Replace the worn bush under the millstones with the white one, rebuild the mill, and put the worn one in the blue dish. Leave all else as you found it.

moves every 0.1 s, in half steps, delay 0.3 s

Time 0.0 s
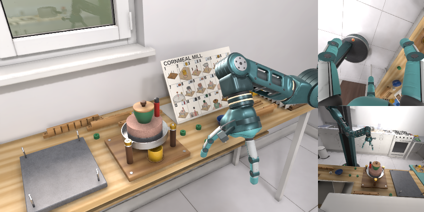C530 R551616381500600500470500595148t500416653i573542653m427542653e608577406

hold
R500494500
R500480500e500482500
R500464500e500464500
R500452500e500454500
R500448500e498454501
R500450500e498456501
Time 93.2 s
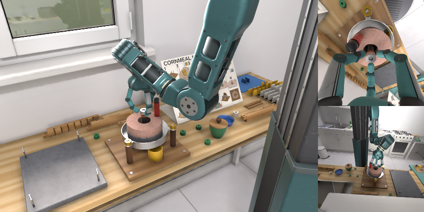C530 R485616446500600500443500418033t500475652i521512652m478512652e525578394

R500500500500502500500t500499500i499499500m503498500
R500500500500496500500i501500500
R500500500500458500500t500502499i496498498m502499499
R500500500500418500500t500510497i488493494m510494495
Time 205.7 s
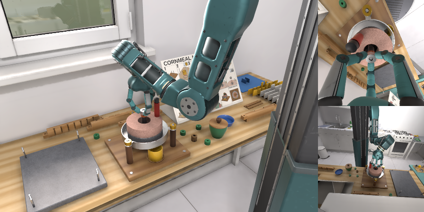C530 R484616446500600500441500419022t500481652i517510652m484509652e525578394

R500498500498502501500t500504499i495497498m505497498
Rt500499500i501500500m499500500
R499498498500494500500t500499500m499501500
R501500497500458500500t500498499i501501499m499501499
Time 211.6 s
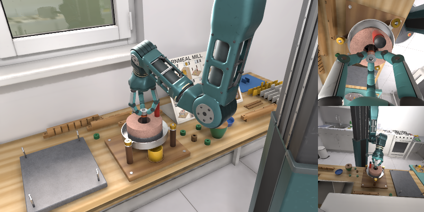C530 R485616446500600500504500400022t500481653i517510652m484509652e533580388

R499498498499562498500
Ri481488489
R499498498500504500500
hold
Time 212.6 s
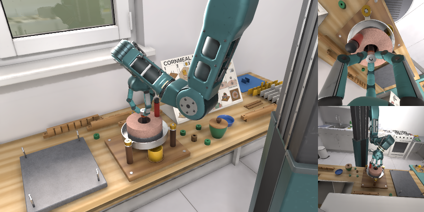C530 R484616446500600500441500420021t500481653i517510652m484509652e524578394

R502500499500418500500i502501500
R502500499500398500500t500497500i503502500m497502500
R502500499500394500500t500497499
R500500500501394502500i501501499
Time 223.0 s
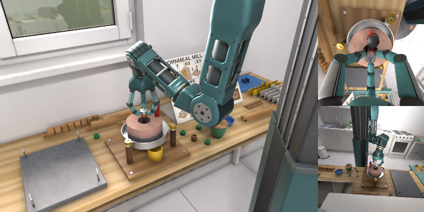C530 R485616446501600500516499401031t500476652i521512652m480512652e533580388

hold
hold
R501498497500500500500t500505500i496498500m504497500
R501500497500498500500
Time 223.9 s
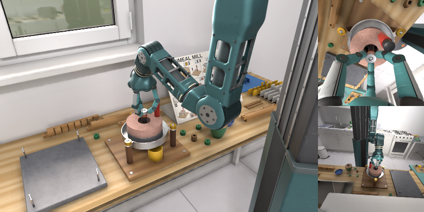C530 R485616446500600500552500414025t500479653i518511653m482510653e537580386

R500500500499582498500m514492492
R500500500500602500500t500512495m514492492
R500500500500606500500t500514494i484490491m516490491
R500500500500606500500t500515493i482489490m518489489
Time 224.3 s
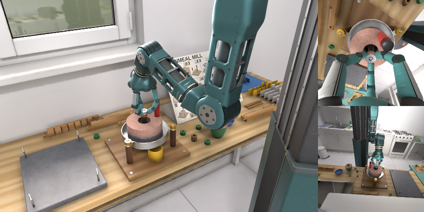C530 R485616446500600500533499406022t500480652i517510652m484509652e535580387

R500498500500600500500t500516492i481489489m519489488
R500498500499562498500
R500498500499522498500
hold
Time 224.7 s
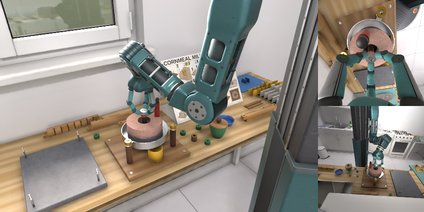C530 R484616446499600500465500406022t500480652i517510652m484509652e529579391

hold
R502498499500500500500t500512495i486491492m514491492
R502500499500502500500t500504499i495497498m505497498
Rt500499500i501500500m499500500
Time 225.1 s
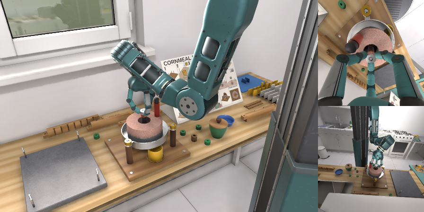C530 R484616446500600500441500420022t500481652i517510652m484509652e525578394

R500500500500494500500t500499500
R500500500500458500500t500498500i501501500m499501500
R500500500500418500500t500498500i502501500m499501500
R502500499500398500500t500498499
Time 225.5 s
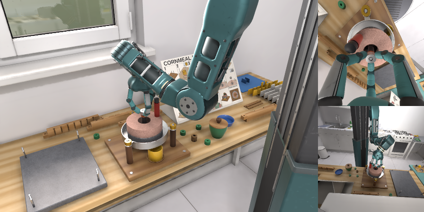C530 R485616446500600500440500420024t500479652i517510652m483510652e525578394

R502500499501394502500t500499499
R500500500501396502500t500499500i501501500m498501500
R500498500501402502500
R498498501501438502500
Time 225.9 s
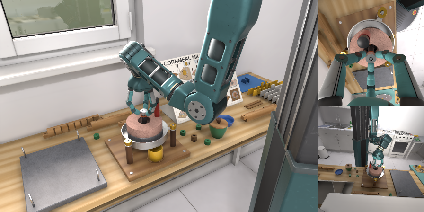C530 R485616446501600500487500401028t500477652i519511652m481511652e531580390

Ri501501500m499501500
hold
Rt500499500
Rt500502500i498499500m502499500
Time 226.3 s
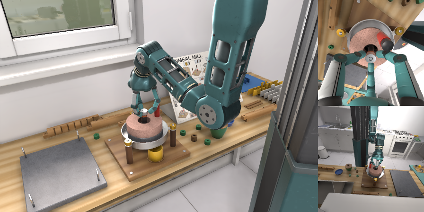C530 R485616446500600500550500413031t500476652i520512652m480512652e537580386

R502500499500498500500t500504500i496498500m504498500
hold
R500500500500498500500t500504500i496498500m504497500
Rt500499500i500500501m504497500
R500500500500498500500t500503499i496498498m504498498
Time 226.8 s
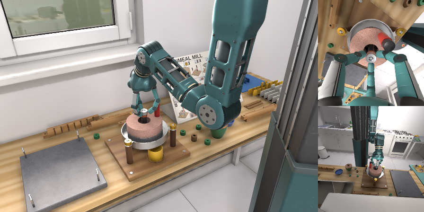C530 R485616446500600500552500414027t500478652i519511652m481511653e537580386

R500500500500504500500t500510496i488493494m511494494
R500502500500542500500t500513495i485491492m514492492
R500500500500584500500
R500500500500602500500t500512494i486491492m514492492
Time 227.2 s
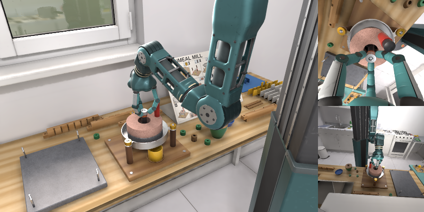C530 R484616446500600500553500415026t500478653i519511653m483510653e537580386

R500500500499606498500t500514493i484490491m516491491
R500500500499608498500t500515493i482489490m518490490
R500498500500600500500t500516492i482489489m519489489
R502498499500562500500i482489489
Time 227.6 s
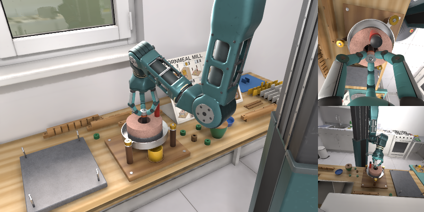C530 R484616446500600500505500400023t500479652i517510652m484509652e534580388

Ri482489489
R502498499
R502498499500500500500
hold
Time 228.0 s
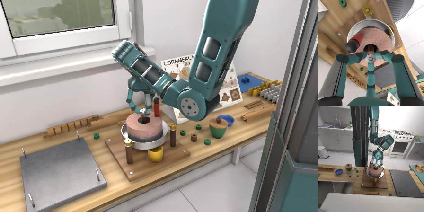C530 R484616446500600500442500419022t500480652i517510652m484509652e525578394

hold
Rt500512495i486491492m514491492
R502498499500502500500t500504499i495497498m505497498
Rt500499500i501500500m499500500
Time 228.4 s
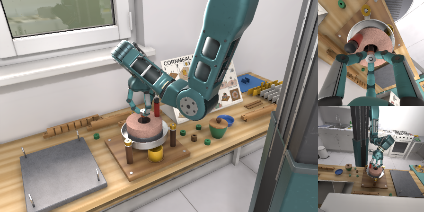C530 R484616446500600500441500420022t500480652i517510652m484509652e525578394

R502500499500494500500t500499500
R500500500500458500500t500498500i501501500m499501500
R500500500500418500500t500498500i502501500m499501500
R502500499500398500500t500498499
R502500499500394500500t500500499m498501500
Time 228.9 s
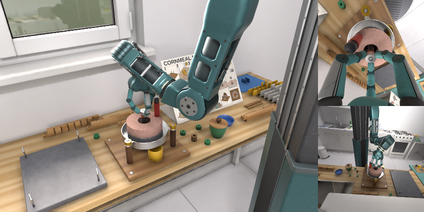C530 R484616446500600500445500417026t500478652i518510652m482510652e526579393

R500500500501394502500i501501500m498501500
R498498501501402502500t500500501
R499498503501440502500t500499501i501501500
R499500503501478502500
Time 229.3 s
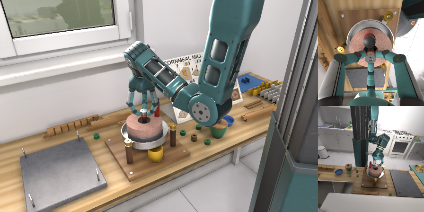C530 R485616446501600499506499400029t500476652i520511652m481511653e533580388

R500500500
Rm499500500
Rt500503500i498499500m503498500
R500500500500500500500t500505500i496498500m505497500
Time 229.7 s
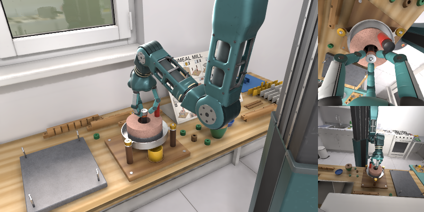C530 R485616446500600500551500414031t500476652i521512652m479512653e537580386

R500502500500498500500t500505500
Ri496498500m505497500
R500500500500498500500t500503499i496498499m504498498
Rt500509495i489494494m512493493
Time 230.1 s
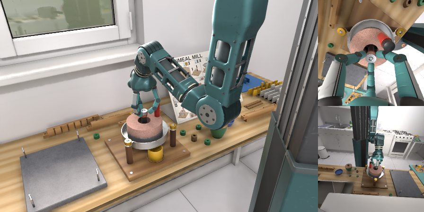C530 R485616446500600500551500414028t500478653i520511652m481511653e537580386

R500500500500504500500t500515492i482489489m519489488
R502500499500542500500t500517492i480488488m520488488
R502500499500584500500t500516493i481489489
R500500500499602498500
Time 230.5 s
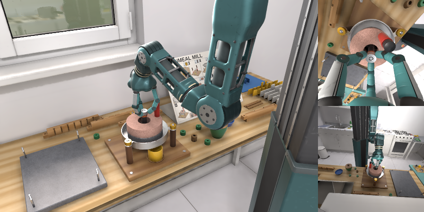C530 R484616446500600500552500415024t500480653i518510653m483510653e537580386

R499498498499606498500
R501498497500608500500
R500498500500600500500
R500498500499562498500
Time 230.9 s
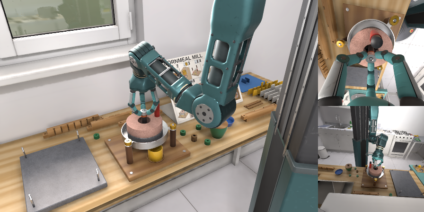C530 R484617446500600500495500400022t500481652i517510652m484509652e531580390

hold
R501498497500502500500
hold
hold
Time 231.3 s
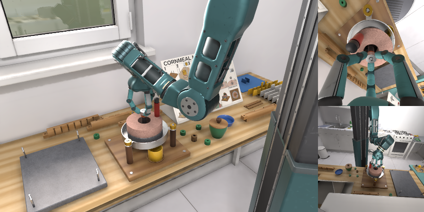C530 R484616446500600500441500419022t500481652i517510652m484509652e525578394

Rt500512495i486492493m515491492
R501498497500502500500t500504499i495497498m505497498
Rt500499500i501500500m499500500
R502500499500496500500t500499500
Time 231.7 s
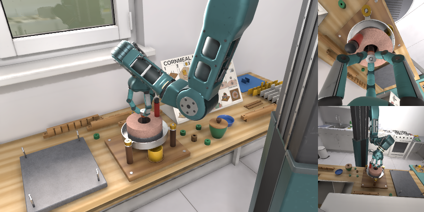C530 R484617446500600500441500419022t500481652i517510652m484509652e525578394

R500500500498458501500t500498499i501501499m499501499
R499500498498418501500t500498499i502501499m499501499
R501500497500398500500t500498500i503501500m498501500
R502500499503394501500t500498500
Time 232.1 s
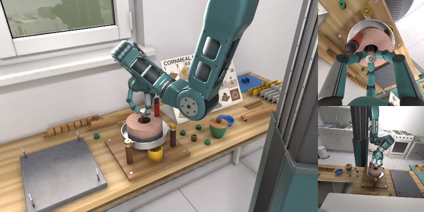C530 R484616446500600500451500413026t500478653i518511652m482510652e526579393

R501500502501394502500i500500501
R499498503501402502500i500500501m498501500
R499498503501440502500
R500500500501478502500i501500500
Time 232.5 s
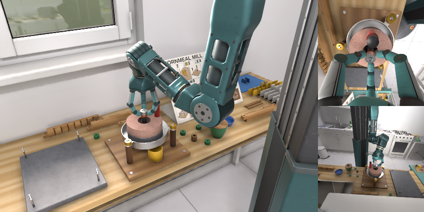C530 R485617446501600500516499401030t500476652i521512652m480511652e533580388

hold
hold
Rt500502500i498499500m502499500
R500500500500498500500t500504500i496498500m504498500
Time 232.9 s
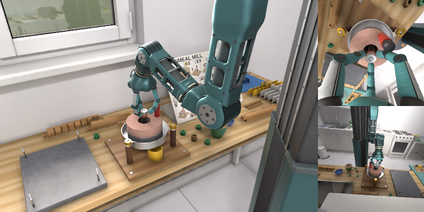C530 R485616446500600500551500414032t500476652i521512652m479512652e537580386

Rt500504500
Rt500504500i496498500m504498500
R500500500500498500500t500499500i500500499m504498500
R500500500500504500500t500499500i500500499m504498500
R500500500500542500500t500506498i492495497m506496497
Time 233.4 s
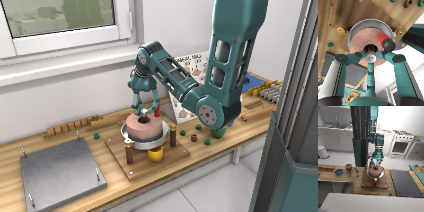C530 R484616446500600500552500415026t500478652i519511653m482511652e537580386

R500502500499584498500t500512496i486492494m512493493
R500500500499602498500
R500500500500606500500t500512495i486492493m513492493
R500500500502608499500t500513494i485491492m515491491
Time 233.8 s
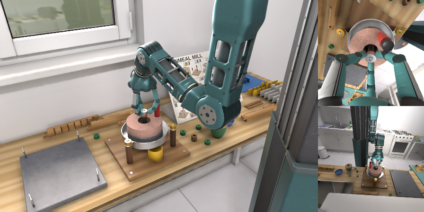C530 R485616446500600500533500406023t500479652i517510652m484509653e535580387

R500500500501600497500t500515493i483490490m517490490
R500500500499562498500t500516492i481489489m519489488
R501498502500522500500
Rt500514493i484491491m516491491
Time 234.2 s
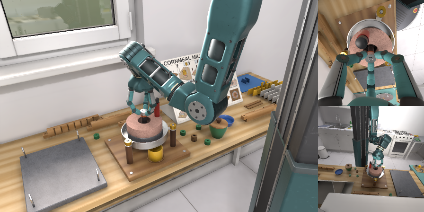C530 R484616446500600500456500410022t500480652i516509652m484509652e526579393

Rt500511495i486493493m513492493
Rt500509496i489494494m510494494
Rt500503499i496498499m504498499
R500500500498502501500t500499500i501500500m500500499
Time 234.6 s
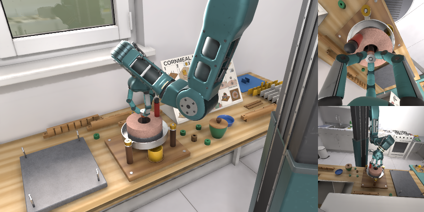C530 R484617446500600500440500420021t500480652i516509652m484509652e525578394

Rt500499500m499500500
R502500499500494500500t500499500i501501500m499501500
R502500499500458500500t500498500i502501500m498501500
R500500500500418500500
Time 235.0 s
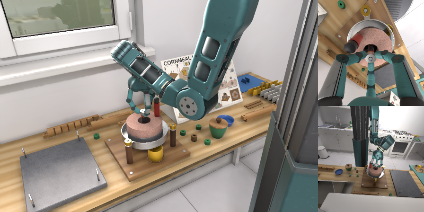C530 R484616446500600500440500420025t500478653i518510652m483510652e524578394

R500500500500398500500
R502500499501394502500i502501500m498501500
R502500499501394502500t500499500
R500500500501402502500m498501500
